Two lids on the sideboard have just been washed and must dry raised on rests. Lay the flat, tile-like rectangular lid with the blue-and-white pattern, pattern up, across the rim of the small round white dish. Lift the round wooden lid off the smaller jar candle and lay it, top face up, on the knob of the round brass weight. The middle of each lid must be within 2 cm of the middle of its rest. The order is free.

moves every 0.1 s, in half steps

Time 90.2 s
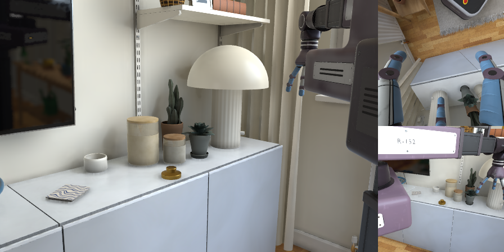C512 R610524560500600500400500497142t500418647i571541647m429541647e612464536

R500510500
R500514500
R500522500e500512500
R500534500e500524500
R500548500e500538500
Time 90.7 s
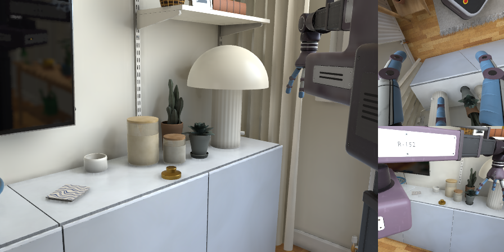C512 R610526560500600500400500497142t500418647i571541647m429541647e612466536

R500562500e500548500
R500574500e500554500
R500578500e500556500
R500578500e500556500
R500580500e500556500
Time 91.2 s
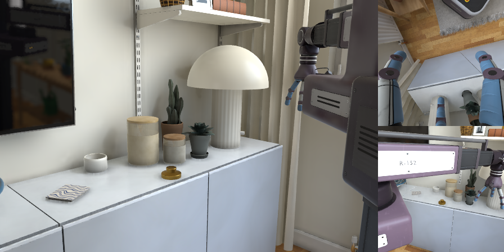C512 R610539560500600500400500497142t500418647i571541647m429541647e612477535

R500578500e500554500
R500578500e500554500
R500580500e500554500
R500578500e500556500
R500578500e500556500
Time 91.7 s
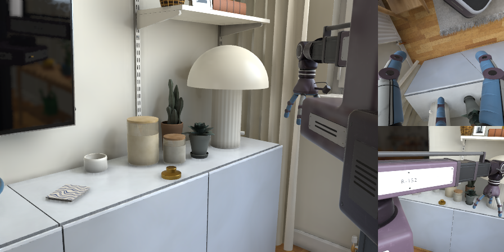C512 R610551560500600500400500497142t500418647i571541647m429541647e612490535

R500578500e500556500
R500578500e500556500
R500578500e500556500
R500578500e500556500
R500576500e500556500
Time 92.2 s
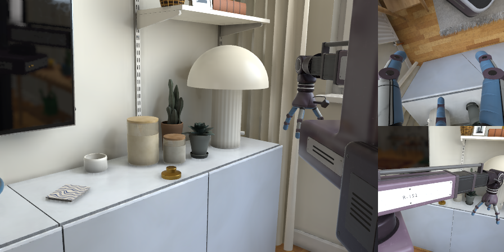C512 R610564560500600500400500497142t500418647i571541647m429541647e612502535

R500568500e500556500
R500556500e500546500
R500538500e500528500
hold
hold
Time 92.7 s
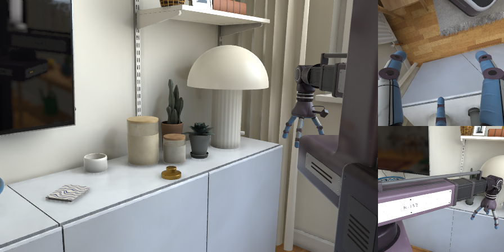C512 R610571560500600500400500497142t500418647i571541647m429541647e612511535

hold
R478510499t500503500i497499500m503499500
R452510498500502500500t500509500i493496500m507496500
R416510497500504500500t500512500i490494500m510494500
R392510496t500511500i491494500m509494500
R375510496500504500500t500506500i498499500m502499500
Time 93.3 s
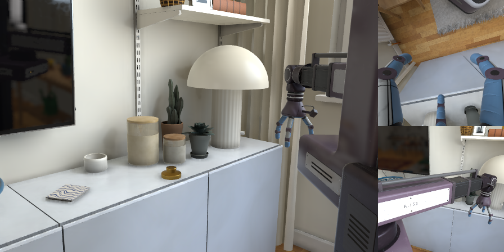C512 R601571560500600500400500498128t500428647i562536647m438536647e602511535

R369510498500504500500t500506502i489494502m511494502
R369510500500506500500t500495500i499500500m501500500
R369510502500506502500t500499499i498499499m502499499
R370510506500506502500t500500498
R370510510t500509501i491495501m509495501
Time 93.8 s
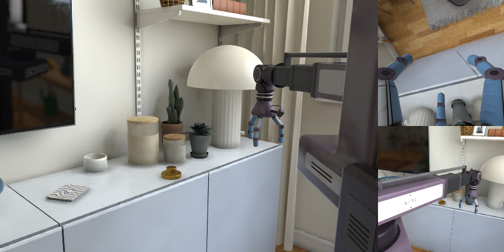C512 R570571560500600500400500502118t500431647i557533647m443533647e578511536

R371510514500504502500t500523501i472483499m528483499
R371510516500506500500t500501500i501500500m499500500
R372510520500506500500
R372510526500506500500
R373510532500506502500t500495499
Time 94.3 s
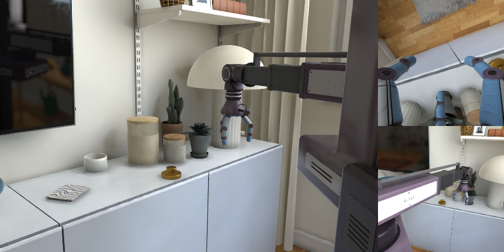C512 R541571564501600500400501506110t500436647i554531648m446531648e552511542

R374510537500506502500m497502499
R378510543500506502500
R379510547500506502500
R382510556500506500500
R384510560500506500500
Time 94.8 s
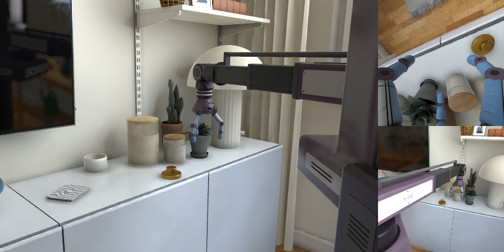C512 R514571573500600500401500511115t500434646i557533647m443533647e528511552

R391510569500506500500
R394510573500508502500
R406510575
R416510572502506500500
R438510559502504500500
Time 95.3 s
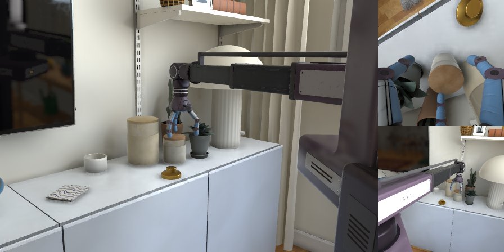C512 R492571589500600500401500516115t500434646i557533647m443533647e507511569

R456510545502504500500
R479510526
R491510511
hold
hold
hold
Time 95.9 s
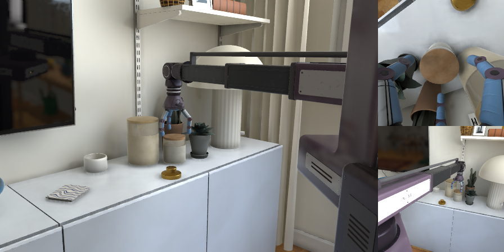C512 R486571594500600500402500517115t500434646i557533647m443533647e501511574

hold
R500514500
R500526500e500516502
R500542500e500532502
R500548500e502538502
R500540500e502530502
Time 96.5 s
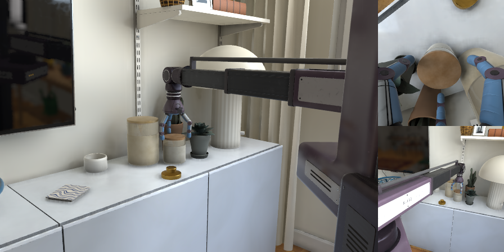C512 R486576594500600500402500517115t500434646i557533647m443533647e501515574

hold
hold
hold
Rt500505500i499499500m502499500
Rt500510500i494497500m507496500
Rt500513500i491495500m510494500
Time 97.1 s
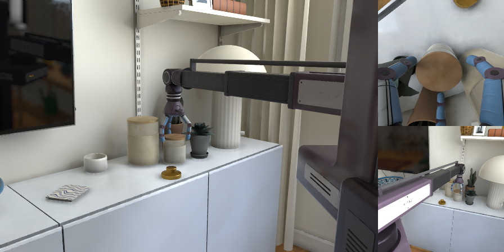C512 R486577594500600500402500517110t500439647i556532647m444532647e501517574

Rt500509500i490495500m510494500
Rt500499500i490495499m510494500
Rt500493500i500500499m501500500
Rt500498500i497498500m505498500
R500510500t500508500i489494499m512493499
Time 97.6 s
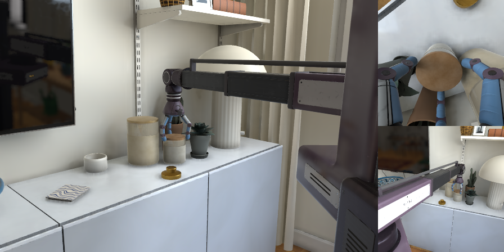C512 R486577594500600500402500517095t500440647i546527646m454526647e501517574

Rt500522498i476486496m525486495
Ri478487496
Rt500520498i478487495m524486494
hold
Ri478487495
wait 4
R500500500e502490502
R500486500e500478502
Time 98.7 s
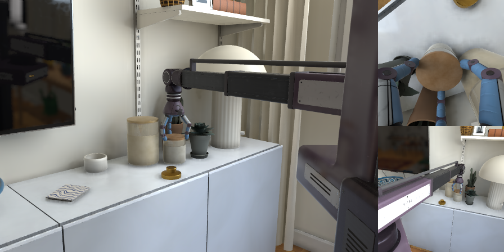C512 R486577594500600500402500517087t500445646i543525646m458525646e501517574

R500474500e500466502
R500476500e500466502
hold
R500502500
hold
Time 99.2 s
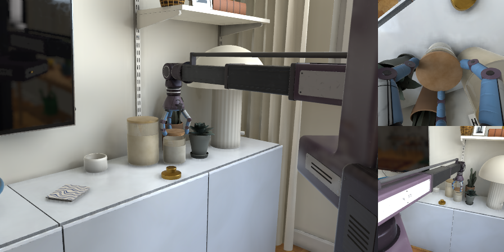C512 R486571594500600500402500517087t500445646i543525646m458525646e501511574

hold
R501510480
R501510458
R499510425
R500510405
R498510391
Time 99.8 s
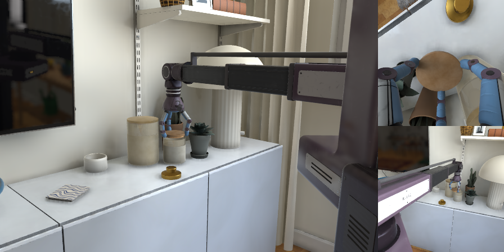C512 R486572586500600500402500517087t500445646i543525646m458525646e501511564

R498510387498500500500
R498510385
R498510387
R499510393
R498510403
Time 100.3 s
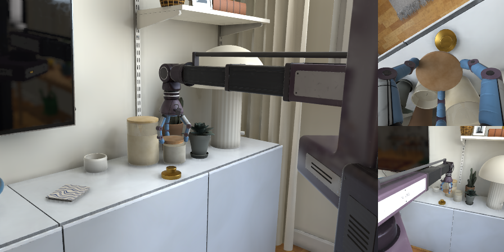C512 R486571559500600500402500517087t500445646i543525646m458525646e503511541

R499510425i477488495m523485495
R499510447
R500510472
hold
hold
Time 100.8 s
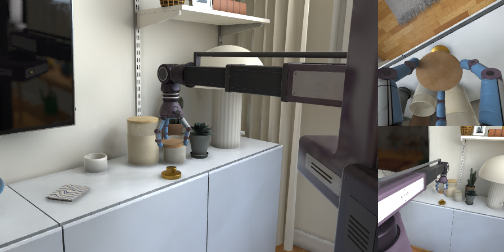C512 R485571548500600500402500517087t500445646i542525646m458525646e503511530

hold
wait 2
R500514500
R500526500e502516500
R500544500e502534500
R500562500e502548500
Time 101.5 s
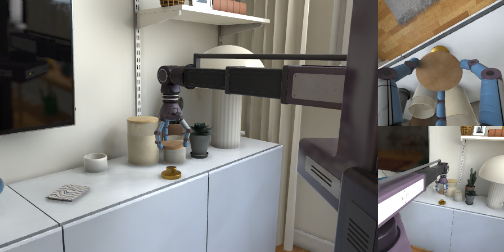C512 R485573548500600500402500517087t500445646i542525646m458525646e503514531

R500576500e502554500
R500578500e502556500
R500578500e502556500
R500572500e502556500
R500562500e502552500
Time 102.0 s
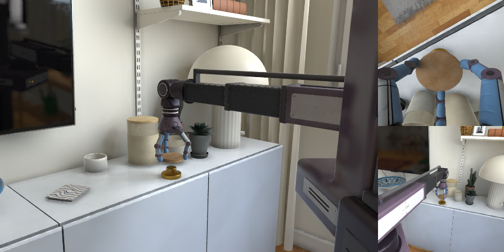C512 R485586548500600500402500517087t500445646i542525646m458525646e503526531

hold
hold
hold
hold
hold
hold
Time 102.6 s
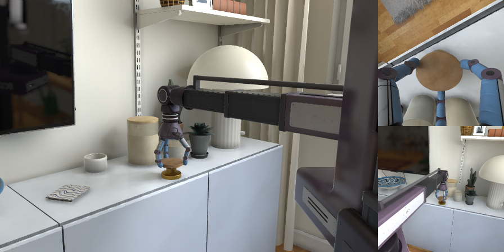C512 R485590548500600500402500517087t500445646i542525646m458525646e503530531

R500512500
R500514500
R500516500
R500518500
R500518500
R500518500
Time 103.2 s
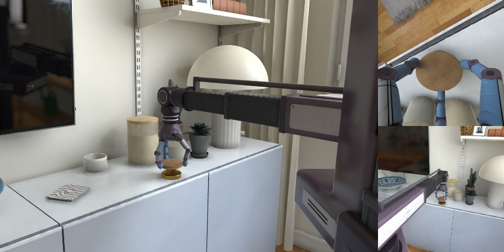C512 R485592548500600500402500517087t500445646i542525646m458525646e503531531

R502518500
R502518500
hold
R500510500
hold
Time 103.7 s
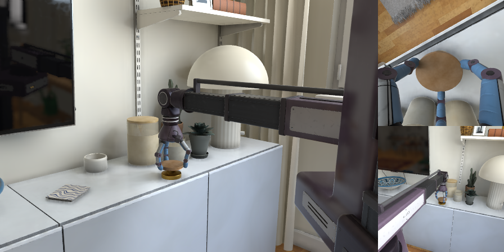C512 R486593548500600500402500517087t500444646i542525646m458525646e503533530

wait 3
Rt500517499i480489496m521487496
Rt500508500i491495499m510494499
Rt500499500i500500501m500500501
Rt500499500i501501500m499500500
Rt500498500i501501500m499501500
Rt500498500i501501500m498501500
Rt500497500i503502500m497502500
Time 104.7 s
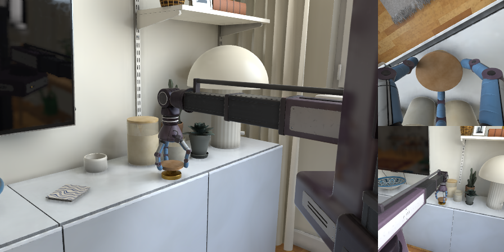C512 R486593548500600500402500517093t500441646i545527647m455527647e503532530

Rt500492500i510505500m490505500
Rt500491500i512506500m488506500
Rt500494500
Rt500499500
hold
hold
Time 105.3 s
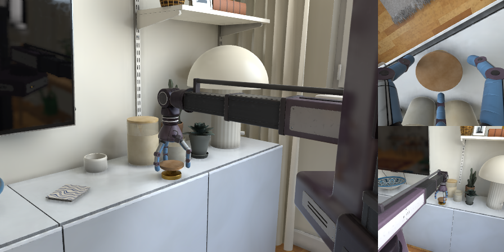C512 R486593548500600500402500517115t500434646i557533647m443533647e503532531

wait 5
R500502500e500494500
R500490500e500480500
R500476500e500466500
R500472500e500464500
R500482500e500474500
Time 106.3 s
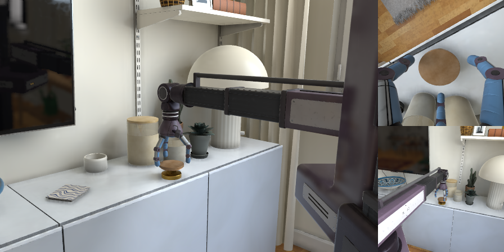C512 R486587548500600500402500517115t500434646i557533647m443533647e503528531

hold
hold
hold
Rt500514501i500500501m500500501
Rt500516501
Rt500510502
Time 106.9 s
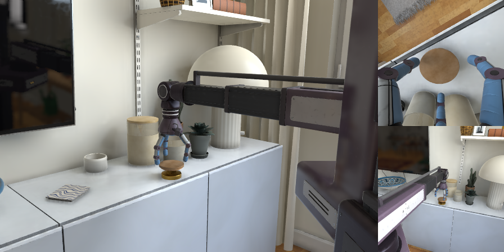C512 R485587548500600500402500517107t500447647i557533647m443533647e503526530

Rt500518498i501501501m499501501
Rt500519497m498501501
Rt500519497i502501501
Rt500518494i503501500m497502500
Rt500518493i503502500m496502500
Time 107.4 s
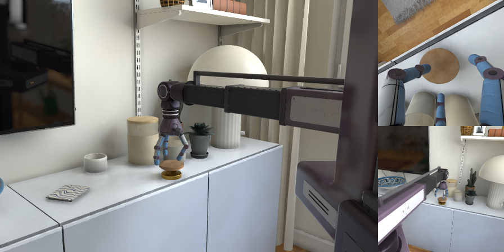C512 R485587548500600500402500517095t500472643i560534648m440535648e503526531

Rt500517492i503502500
Rt500515493i503502500m496502500
Rt500512495i503502500m496502500
Rt500510496i503502499m496502499
Rt500509497i504502500m496503499
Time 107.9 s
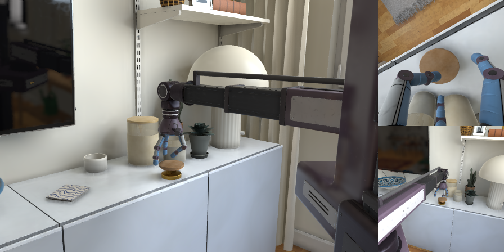C512 R485587548500600500402500517089t500493634i564537648m434538648e503526531

Rt500509497m496503499
Rt500509497i503501500
R491510495500500502500t500510495i504502499m497502499
R474510485501500506500t500510494
R446510467502502512500t500510494
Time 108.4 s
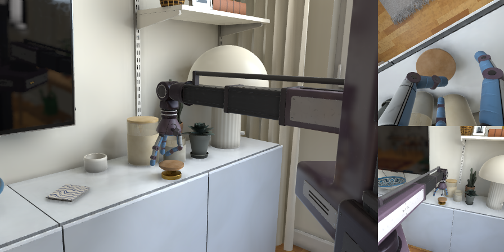C512 R483587546498600500402498517097t500508627i570540647m429541647e502526530

R421508452504502517500t500510494
R403508441503502521500t500509493
R393506436503502523500t500509493
R391504436505502523500t500509492
R391500436505502523500t500508492
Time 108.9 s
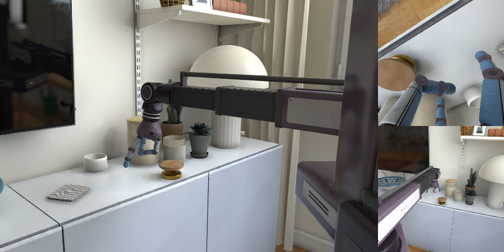C512 R461586534483598503403483519107t500522617i571541647m429541647e492527518

R393498434505502525500t500508492
R393496434505502525500t500506494
R393496434505502525500t500503493
R393496436505502525500t500500497
R395494434503502523500t500498500
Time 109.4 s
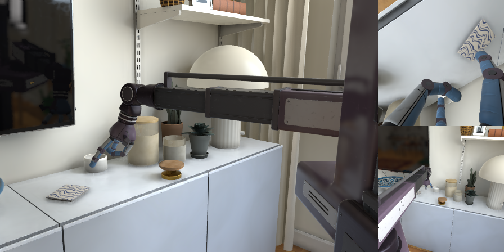C512 R437583520466594508408465519112t500528608i571541647m429541647e480526503

R398494431503502521500t500498500
R407498426502502514500t500499499
R417502421t500500498
R434508429t500500497
R452508446t500500497
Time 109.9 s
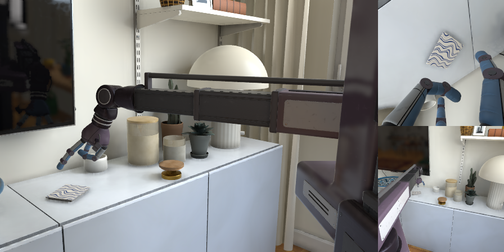C512 R418581504459591509411458520111t500527606i571541647m429541647e467526488

R470510466t500500497
R486508482t500501496
Rt500501496
hold
Rt500500498
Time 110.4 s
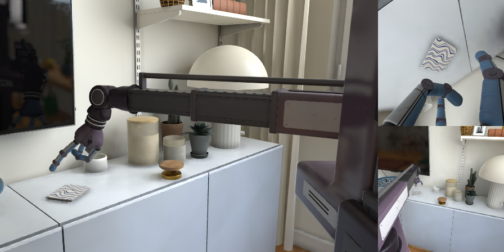C512 R415581500459591509412458520111t500528600i571541647m429541646e463526484

Rt500499499
hold
R500512500t500499499
R500520500t500499498e500510498
R500534500e500526498
R500554500t500500498e498540500
R500570500t500500499e494550499
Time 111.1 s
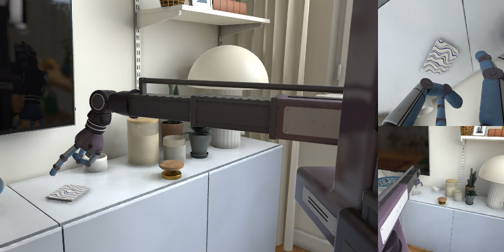C512 R415584500459591509411458520110t500526598i571541647m429541646e463530484

R500576500e494556501
R500578500e494556501
R500574500t500500501e498556500
R500568500e502556498
R500556500501502504500t500501502e508550497
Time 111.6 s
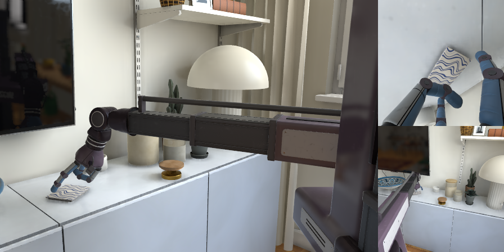C512 R415598500460591509411459520111t500527598i571541647m429541647e463542485

hold
Rt500499498
Rt500499499
Rt500499499
Rt500499498
Rt500500498
R500512500t500500499
R500520500e500512502
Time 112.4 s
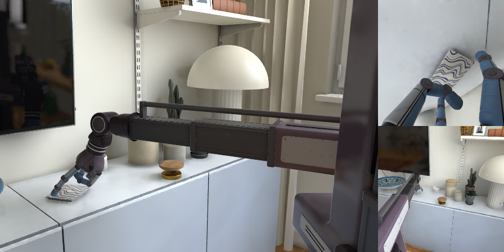C512 R415601500459591510412458521110t500526596i571541647m429541646e464546484

R500534500t500500501e500524502
R500542500e500532502
R500538500t500501501e500528502
Rt500501502
hold
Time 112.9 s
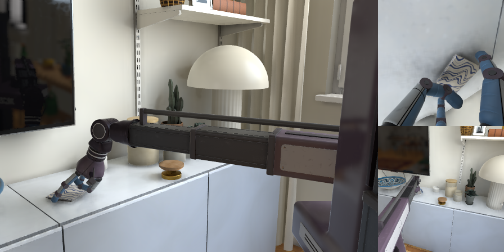C512 R415606500459591510412458521111t500527597i571541647m429541646e463551484

hold
Rt500499498
Rt500499498
hold
Rt500499499i499500500m501499500
Ri494496502m507495502
hold
Ri494496502m508495502
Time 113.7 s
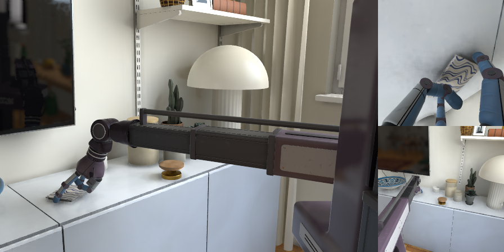C512 R415606500459591510412458521101t500526596i566538648m435537648e463551484

Rt500501501i495497501m507496502
Ri495498501m506497501
Ri496498501m506497501
Rt500501502i495498501m506497501
Rm507497501
Rm508496501
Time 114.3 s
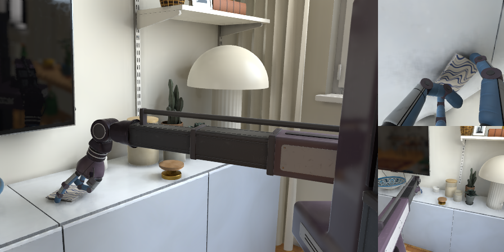C512 R415606500459591510412457521096t500527598i562535649m440535649e464551484

Rt500499498
Rt500499498m508497501
hold
hold
R500510500
R500506500
R500504500
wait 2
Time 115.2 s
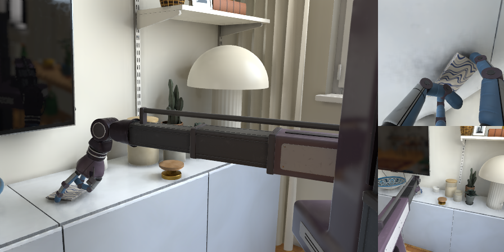C512 R415605500459591510412458521094t500526597i563535649m441533649e464550484

hold
R500508502
R502498500e500488502
R502482500e500472500
R502462500e504458499
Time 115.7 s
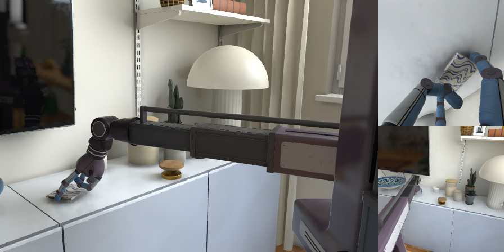C512 R415603500459591510412458521094t500526597i563535649m441533649e464549484

R500446500e506448499
R500440500e508444499
R500442500e506444499
R500452500e498444502
R500468500e494456503
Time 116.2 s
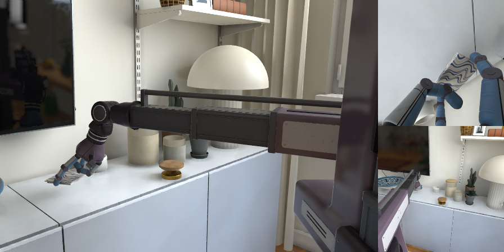C512 R415591500457590510412456520094t500526597i563535649m441533649e464536484

hold
hold
hold
hold
hold
R499510520500504500500
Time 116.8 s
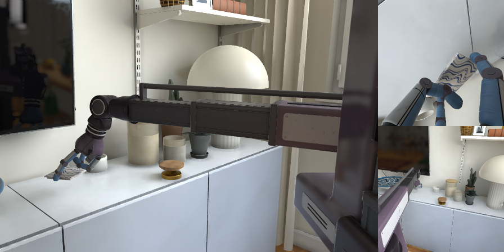C512 R415588500459591510412458521094t500526597i563535649m441533649e464533484

R498510544500510500500
R500510577500518500500
R500510597500524500500
R502510611500528500500
R501510617500530500500
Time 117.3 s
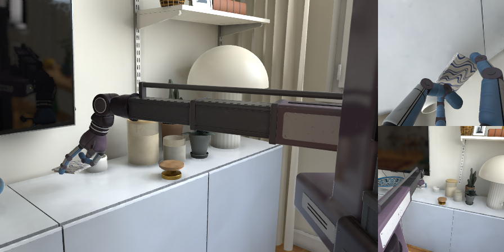C512 R415588516461591515415458532094t500526597i563535649m441533649e462533496

R503508617500530500500
R505508618502530500500
R505508618502530500500
R506510616502528500500
R506510610500528500500
